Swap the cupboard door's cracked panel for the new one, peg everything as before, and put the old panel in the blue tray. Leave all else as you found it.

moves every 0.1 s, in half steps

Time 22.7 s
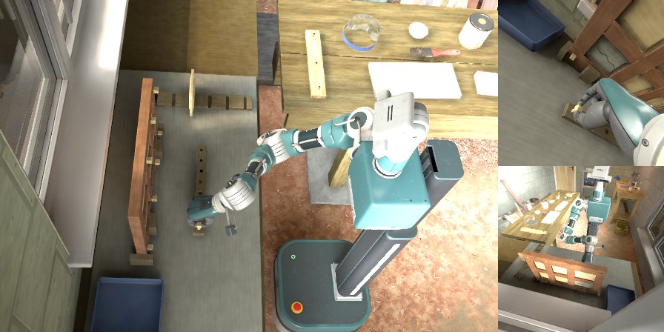C559 R506881420499600501400499500002t516536624i516560625m506544568r490540562l481536559e566868487

R502508498
hold
hold
hold
Rt501513496i502486495l500499501
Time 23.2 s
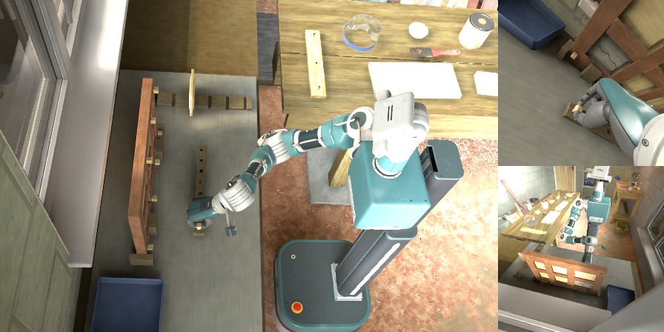C559 R506882420499600501400499500002t516536624i516560625m506544568r490540562l481536559e566868487

R502496498t499500500i500499500l500501500
Rt500499500i500501500l500501500
Rt500499500i500502500l501500500
Rt501499500i500502500l501500500
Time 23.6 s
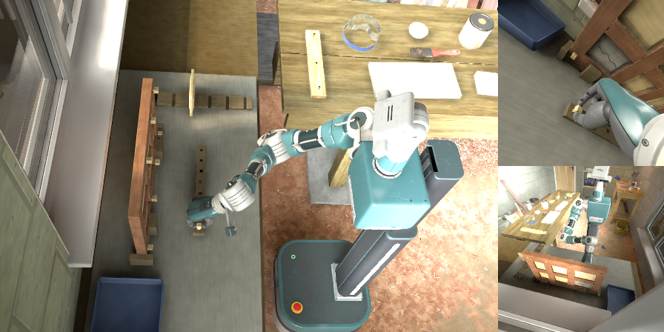C559 R506881420499600501400499500005t515533624i516562626m506544568r490540561l480536559e566868487

Rt501498500i500502500
Rt500490500i500508500m500500502r500500502l500501500
R502496500t499487500i499511500
R504482499m500500502l499502501
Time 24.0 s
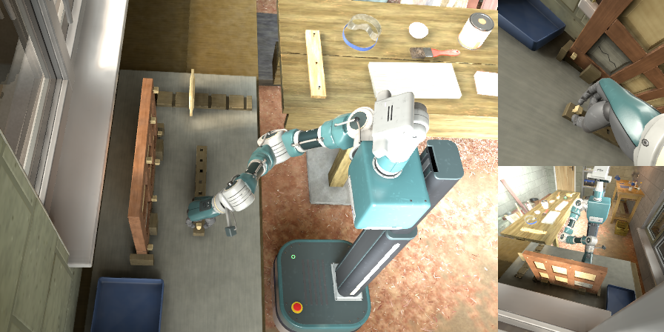C559 R506881420499600501400499500017t515525624i516570626m506544570r490540563l480537559e566868487

R502464500500502502500m500500502r500500502
R500450502500502508500m500500502r500500502
R497442507499500516500m500500502r500500502l500501500
R491438518500500533500m500500502r500500502
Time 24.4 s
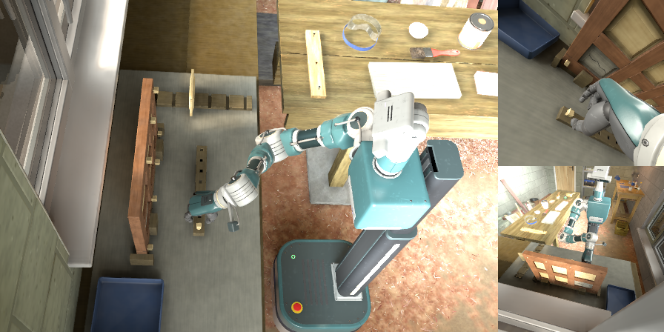C559 R505872421493600501400493501025t515520624i515575626m506544572r490540565l479538560e563865487

R486438525500500545500m500500502e503488546
R487438529499500551500
R485436529500498555500
R485436527500498555500
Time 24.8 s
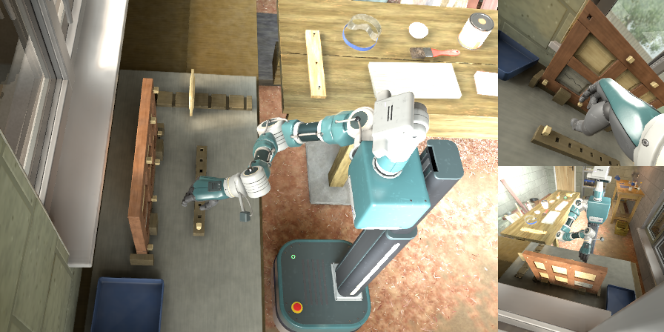C559 R501860426463593500407463500025t515520624i515575626m506544574r490540566l479539560e565863497

R483438528500500555500
R483438528498500555500e524494551
R483438530498500555500e524492551
R483438530500500555500
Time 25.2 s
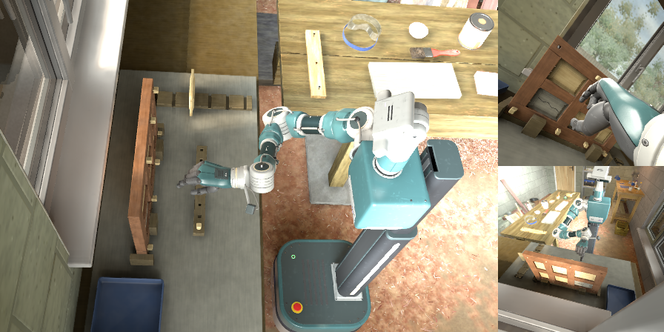C559 R495843434426567500433426500025t515520624i515575626m506544574r490540566l479539560e570862507

R481440528500500555500
R477442527498500555500
R472444526498500555500e517498525
R461452520500500553500e506496511
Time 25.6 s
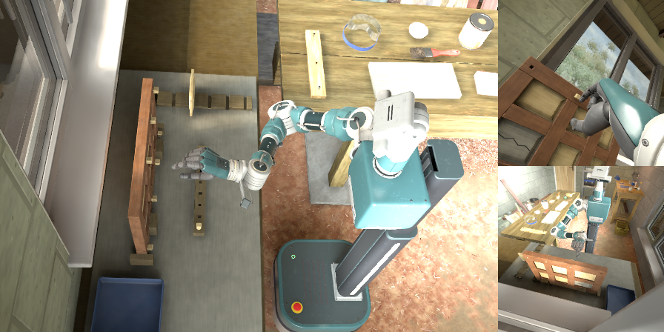C559 R489830440406533499467406501025t515520624i515575626m506544574r490540566l479539560e574862513

R449462512501500549500e495498495
R452476503501500538500e489500486
R461486499499500527500e485500485
R475492499499500516500
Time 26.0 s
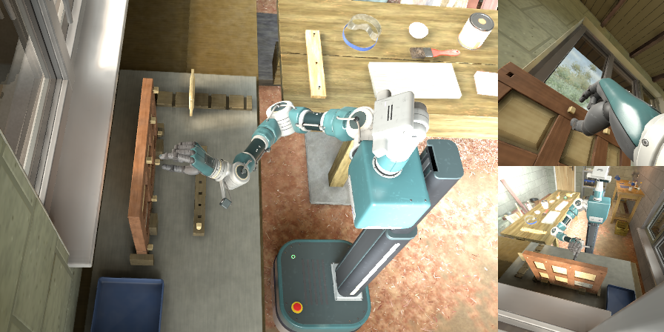C559 R479823441400505499495400500025t515520624i515575626m506544574r490540566l479539560e572862511

R487494498500500510500
R496494499
hold
hold
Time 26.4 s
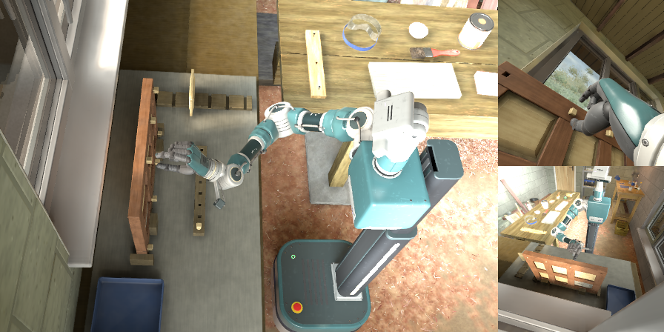C559 R477822442400501499499400500025t515520624i515575626m506544574r490540566l479539560e571861510

hold
hold
R491500498t500505500i500494500
R481500497
R477500498i500494500
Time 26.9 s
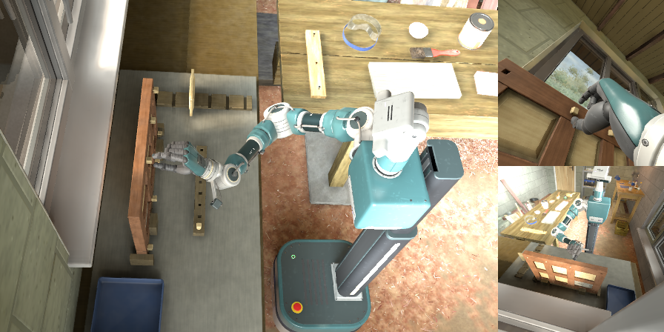C559 R474822442400501499499400500018t515524624i515570626m506544574r490540566l479539560e570861509

R481500497t500504500i500494500
R485500497i500494500
R491498498t500504500i500494500
Rt500504500i500493500
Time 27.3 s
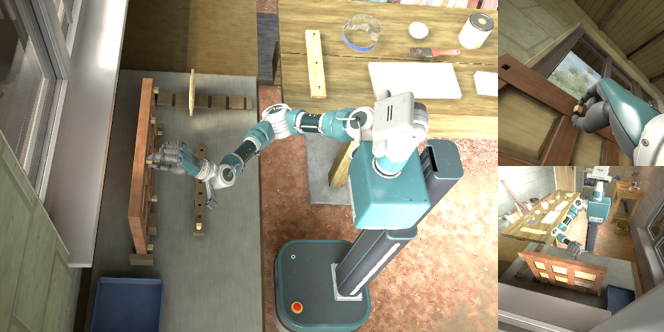C559 R471822442400501499499400500011t515528624i515563626m506544574r490540566l479539560e568861508

R502498498t500504500i501493500
Rt500504500i500498499
Rt500504500i500499499
Rt500504500
Rt500504500
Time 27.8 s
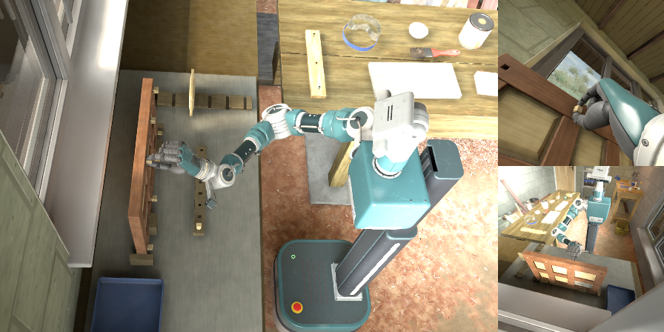C559 R471822442400501499499400500005t515533624i515562626m506544574r490540566l479539560e568861507

Rt500505500
Rt500505498i501492498
Rt501515494i503482493m500500497r500500497l500500498
Rt503524489i505473488l501500497
Rt503526489i505472487m500500497r500500497
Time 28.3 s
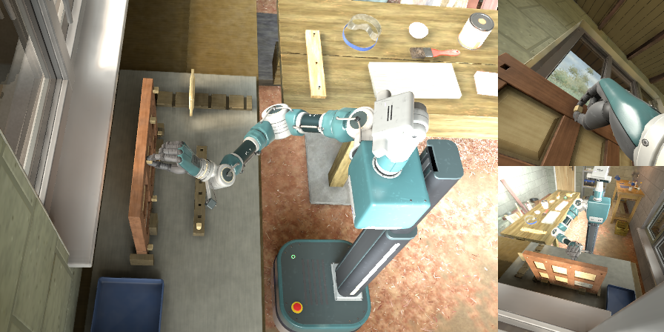C559 R471822442400501499499400500002t515535624i516560625m506544572r490540564l479539557e568861507

Rm500500497r500500497l501501497
Rm500500497l502498501
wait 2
Rl501499502
Rl501499502
hold
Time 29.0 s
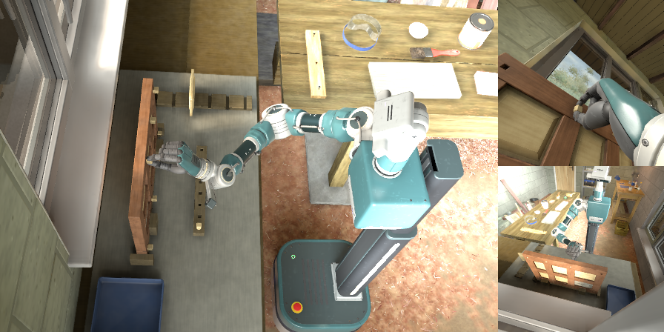C559 R471822442400501499499400501002t515536624i517560625m506544568r490540562l481536559e568861507

hold
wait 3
R518500497
R532500498
R540500499
